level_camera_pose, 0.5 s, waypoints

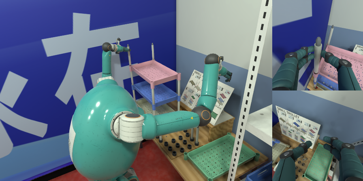R 465 537 1048, 49 71 51, 78 -11 -61, 31, tips 0 -25 145, 12 23 146, -12 24 147. L -116 469 1599, 62 36 69, 75 0 -67, 13, tips 0 15 145, 12 -14 146, -12 -15 146. Base. Camera 1660, -5 48 88, 99 10 0
R616634512549571551578489439031t500500500i500500500m500500500 L471617650562536569575500433013t500500500i500500500m500500500 B500500500

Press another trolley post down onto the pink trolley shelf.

Ri500500499 L471624650562536569575500433000t500490496i500507497m500508497
